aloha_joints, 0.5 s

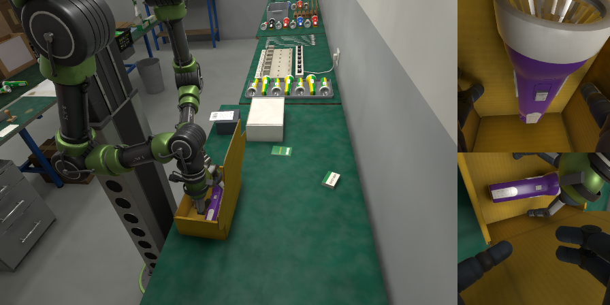R joints -1 -31 140 -10 -107 -90, 262 -166 183, 5 51 -86, 2 86 51, 43, tips 0 -30 129, 12 30 131, -12 30 130. L joints -76 -22 102 -50 -56 -78, 228 -84 26, 11 -38 -92, 99 -2 13, 120, tips 0 63 146, 12 -83 140, -12 -65 146. Torso joints 718. Base. Camera 498 -703 796, -23 74 -63, 97 21 -11
[-1.334, -0.382, 1.783, -0.867, -0.977, -1.357, 0.95, 0.000, 0.063, 0.146, 0.012, -0.083, 0.140, -0.012, -0.065, 0.146, -0.012, -0.549, 2.437, -0.173, -1.861, -1.568, 0.34, 0.000, -0.030, 0.129, 0.012, 0.030, 0.131, -0.012, 0.030, 0.130, 0.718, 0.000, 0.000, 0.000]

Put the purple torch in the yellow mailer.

[-1.378, -0.400, 1.830, -0.898, -1.030, -1.342, 0.80, 0.000, 0.055, 0.148, 0.012, -0.062, 0.149, -0.012, -0.057, 0.148, -0.013, -0.549, 2.438, -0.174, -1.863, -1.568, 0.34, 0.000, -0.030, 0.129, 0.012, 0.029, 0.131, -0.012, 0.029, 0.130, 0.717, 0.000, 0.000, 0.000]
